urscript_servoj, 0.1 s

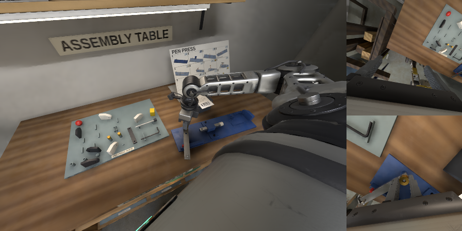R joints 45 74 -64 123 -109 81 16, 330 -305 906, 0 1 -100, 52 -85 -1, 24. L joints -26 134 36 81 128 -97 17, 437 362 1250, 0 0 -100, 0 -100 0, 110. Torso joints 473. Base. Head -38 48. Camera 102 -49 1344, 53 -41 -74, -62 -79 0
servoj([0.7859, 1.2969, -1.1180, 2.1484, -1.8956, 1.4170, 0.2770]) # right
rq_move(199) # right
servoj([-0.4622, 2.3333, 0.6332, 1.4084, 2.2279, -1.6942, 0.2929]) # left
rq_move(0) # left
set_torso([0.473])
set_base([0.000, 0.000, 0.0000])
set_head([-0.6650, 0.8374])

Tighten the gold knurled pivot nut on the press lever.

servoj([0.7889, 1.3002, -1.1220, 2.1482, -1.8921, 1.4107, 0.6268]) # right
rq_move(255) # right
set_base([0.000, 0.000, 0.0002])
